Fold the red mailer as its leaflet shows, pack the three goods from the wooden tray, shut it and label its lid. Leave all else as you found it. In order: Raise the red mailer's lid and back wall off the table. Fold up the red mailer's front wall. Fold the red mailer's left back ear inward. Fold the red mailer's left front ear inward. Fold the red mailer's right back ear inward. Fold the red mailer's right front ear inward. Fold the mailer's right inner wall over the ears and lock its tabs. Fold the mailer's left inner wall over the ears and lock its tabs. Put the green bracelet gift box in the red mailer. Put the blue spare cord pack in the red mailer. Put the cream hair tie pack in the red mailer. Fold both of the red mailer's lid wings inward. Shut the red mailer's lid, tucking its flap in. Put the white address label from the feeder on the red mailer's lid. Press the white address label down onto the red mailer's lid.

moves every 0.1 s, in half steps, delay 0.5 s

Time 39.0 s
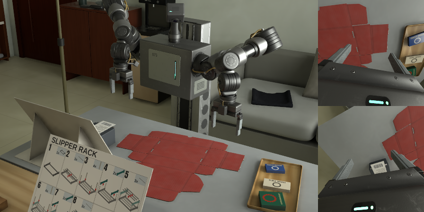C524 R456697719500600500576500435110e445599780 L571708648500600500576500435110e616621687

hold
R500496500 L500496500
R500488500e500488500 L500488500e500488500
R500476500e500476500 L500476500e500476500
R500464502e500464500 L500464502e500464500
R500454502e500458502 L500454502e500458502
R500448500e501454504 L500446500e499452504
R500452500e502456502 L500452500e500454502
R500456500e502456500 L500456500e500456500
R500458500e500458500 L500460500e500458498
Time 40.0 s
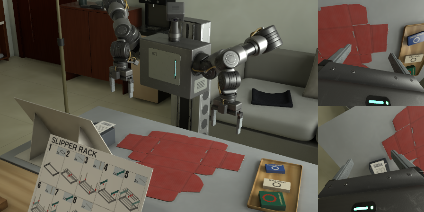C524 R456694719500600500576500435110e445597780 L571706648500600500576500435110e616619687

R500458500e500458500 L500456500e500458500
R500458502e498458500 L500458500e500458500
R500458502e500456500 L500456502e500458500
R500456500e500456500 L500456502e500456500
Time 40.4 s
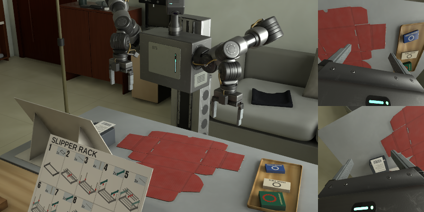C524 R456684719500600500576500435110e445588781 L571696648500600500576500435110e616610688

R500456500e500456500 L500456500e500456500
R500456500e500456500 L500456500e500456500
R500458500e500456500 L500456500e500458500
R500458500e500458500 L498458500e500458500
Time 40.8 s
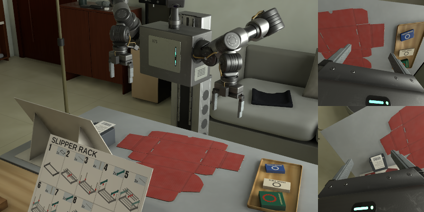C524 R456676719500600500576500435110e445579781 L571687648500600500576500435110e616601688

R500458502e500458500 L500458500e500458500
R500458502e498458500 L500458500e500458500
R500458500e500458500 L500458502e500458500
R500458500e500458500 L500458502e500458500
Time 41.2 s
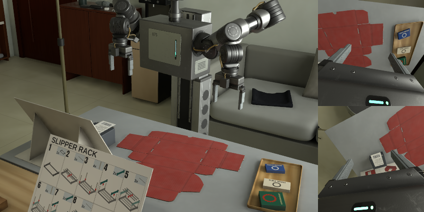C524 R456667719500600500576500435110e445570781 L571678648500600500576500435110e616592688

R500464500e498460498 L500464500e500462498
R500476500e497466493 L500476500e501470494
R500490500 L500490500
hold
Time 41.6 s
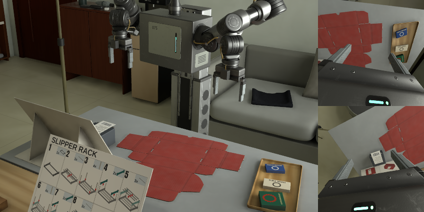C524 R456658719500600500576500435110e445561781 L571669648500600500576500435110e616583688

hold
hold
L500496502
hold
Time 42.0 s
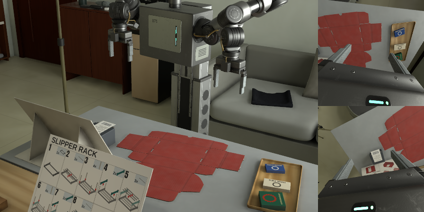C524 R456651719500600500576500435110e445553780 L571662648500600500576500435110e616576687

B500500499
B500500493
B499500484
R498498502 B498500473
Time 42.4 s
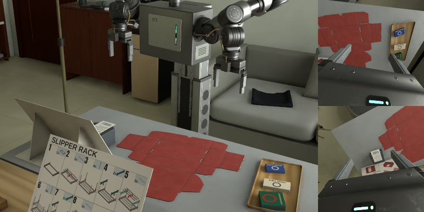C524 R456651719500600500576500435110e445552780 L571662648500600500576500435110e616575687

R495498503 L496498501 B497500464
B497500455
L496498501 B496500447
R498500502 B496500440
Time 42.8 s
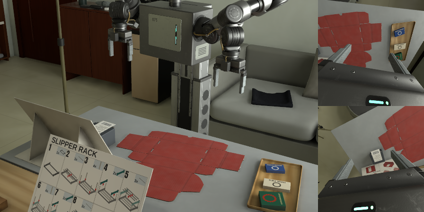C524 R456650719500600500576500434110e445552780 L570662648500600500576500435110e615575687

B495500433
L498498502 B495500428
B495500423
B495500421
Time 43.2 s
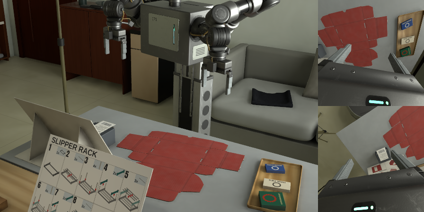C524 R447650730500600500567500426110e443552794 L551662645500600500567500426110e598575677

R500500502 B494500418
B494500417
B494500417
B494501417
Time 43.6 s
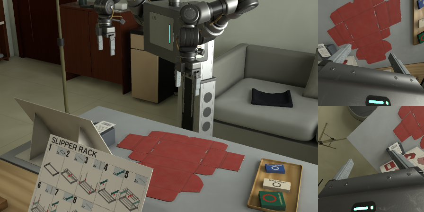C524 R436650746500600500553500415110e443552808 L524662645500600500554500416110e579575669

B495500420
B495500424
B495500429
B495500433
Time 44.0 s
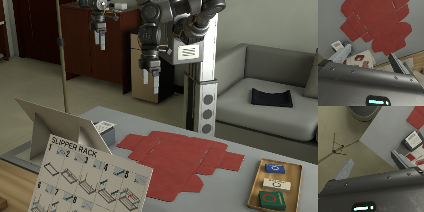C524 R426650772500600500532500405110e447552830 L487662652500600500532500405110e546575663

B496500441
B496500449
R500500498 B497500457
L502500498 B498500466
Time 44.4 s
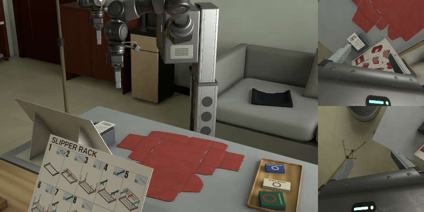C524 R422650802500600500506500400110e459552855 L450662670500600500506500400110e507575666

L503500496 B498500476
R500498498 B499500485
R501498496 L503500496 B499500494
B493500503
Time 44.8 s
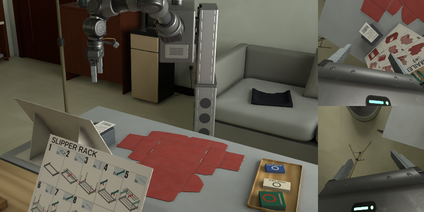C524 R424650821500600500489500401110e469552866 L430662687500600500489500401110e486575672

B483500510
B472500517
B461499522
B452499527
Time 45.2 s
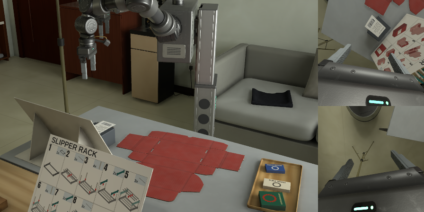C524 R426650828500600500483500402110e472552869 L423662694500600500483500401110e480575675

L508496499 B445499530
L504498501 B438498534
B435498538
B432498539
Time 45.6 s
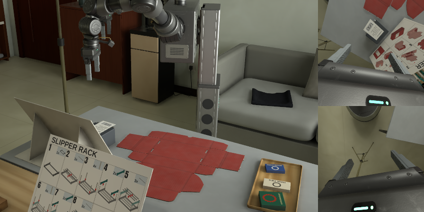C524 R430651824501600500485500401110e477552866 L431662690501600500486500401110e489575672

R504498499 B431498538
L504498501 B433498538
B438498536
B444498532
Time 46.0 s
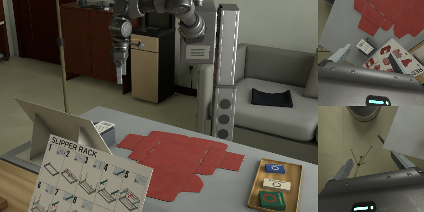C524 R456650810500600500496500400110e500552855 L471662676500600500496500400110e536575664

B450499528
L493500503 B459499522
B469499518
R495502503 L493500503 B479499512
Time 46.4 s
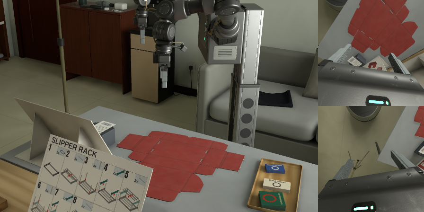C524 R483650798500600500506500400110e518552849 L511662666500600500506500400110e570575661

R493502503 B491500505
B500500505
B506500513
B509500525
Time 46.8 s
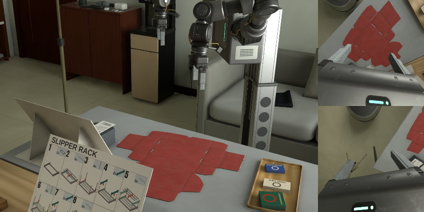C524 R507650790500600500515500401110e539552844 L547661662500600500515500401110e609575662

R503500496 L503502496 B512500537
B515500547
L505500497 B519501555
R498500498 B522501563
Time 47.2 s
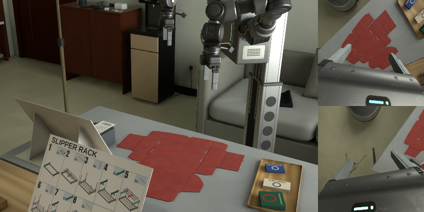C524 R511650789500600500516500401110e541552844 L553661662500600500517500401110e613575662

L498500500 B524501569
L500502500 B525502573
L504500501 B528502580
B529502583
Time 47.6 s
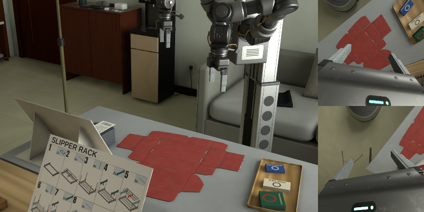C524 R508650778500600500526500403110e533552835 L563662654500600500526500403110e622575661

R502500498 B529502583
B529502584
B529502583
B527502580
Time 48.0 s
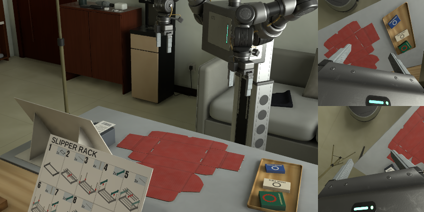C524 R507650753500600500544500410110e521552814 L584662643500600500544500410110e642575661

B525502574
B524502569
B522502561
R498500502 B519501553
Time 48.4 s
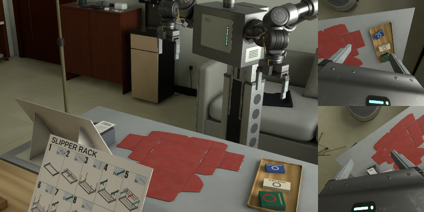C524 R512650724500600500564500423110e511552786 L614662635500600500564500423110e665575667

L498498502 B516501544
L498498502 B512501534
L498498502 B508501524
R497498504 B504501512
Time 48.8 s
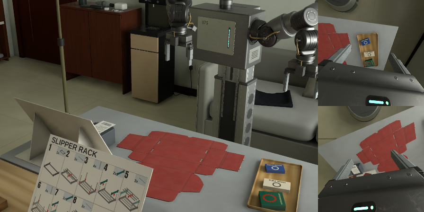C524 R524650698500600500580500439110e508552759 L642662635500600500580500440110e685575677

L496498501
L496498501
hold
hold
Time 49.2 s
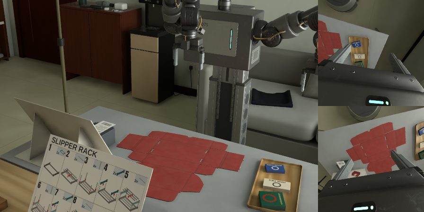C524 R533650684500600500587500451110e510552742 L659662637500600500587500451110e696575685

hold
R479536468493536491460 L460516496469530515490 B500500500
R455570438488570484460 L420530493441558529500
R448580433487578480460 L404532492434562534500
